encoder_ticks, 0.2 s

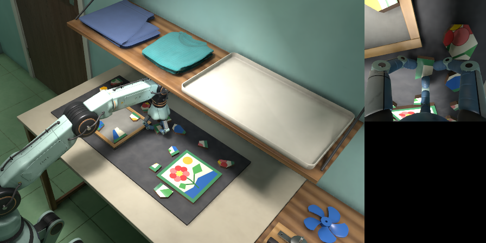R joints 10 44 37 2 85 32, 663 -107 21, 0 0 -100, 75 -66 0, 34, tips 0 -26 133, 21 14 132, -20 13 132. Torso joints 13. Base. Camera -189 -897 1178, 57 44 -69, 66 -74 7
2160,2546,2472,2075,3017,2408,34,0,-26,133,21,14,132,-20,13,132,13,0,0,2048

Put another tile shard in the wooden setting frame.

2160,2547,2448,2074,3040,2409,19,0,-19,129,15,7,129,-15,8,129,13,0,0,2048
